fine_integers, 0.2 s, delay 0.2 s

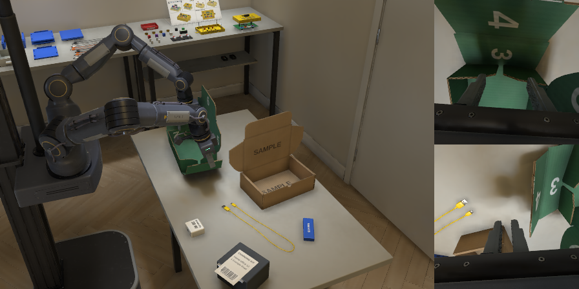R 568 -282 135, 24 -1 -97, 3 100 0, 14. L 572 100 80, 1 0 -100, 100 -1 1, 65. Base. Camera 194 -1553 1085, 25 80 -55, 95 -31 -2
56758,-28214,13472,386,28950,-33,1400,57244,9960,8024,22316,21989,153,6528,0,0,0

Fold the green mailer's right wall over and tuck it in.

56833,-27647,8361,262,28962,-9,1400,56848,9865,7061,22412,22022,-29,6580,-1,-1,0
